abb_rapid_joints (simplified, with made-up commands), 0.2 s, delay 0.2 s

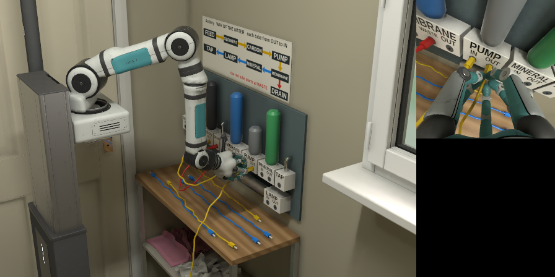R joints 39 62 117 132 63 -54, 572 -196 1013, 88 15 -45, -12 -85 -52, 14, tips 0 -13 144, 13 -4 145, 7 12 146, -9 15 147, -14 -7 146. Torso joints 935. Base. Camera -578 -1834 1956, 48 79 -38, 85 -52 -1
MoveAbsJ [38.9,62.5,117.3,131.6,63.2,-54.4], v10, fine, tool0;
g_MoveTo 13.6;
Set_thumb [0.0,-13.2,144.1];
Set_index [13.2,-4.2,144.9];
Set_middle [6.7,12.0,145.8];
Set_ring [-8.9,15.1,146.6];
Set_little [-14.5,-6.5,146.4];
Set_torso [935.3];
Set_base [0.0,0.0,0.0];

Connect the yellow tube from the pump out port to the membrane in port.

MoveAbsJ [47.5,60.2,114.0,102.4,60.1,-61.3], v600, fine, tool0;
g_MoveTo 37.0;
Set_thumb [0.0,-26.1,146.5];
Set_index [25.2,-8.0,146.4];
Set_middle [15.2,22.2,146.8];
Set_ring [-15.8,22.1,146.2];
Set_little [-24.5,-8.5,146.4];
Set_base [-0.3,0.0,0.0];
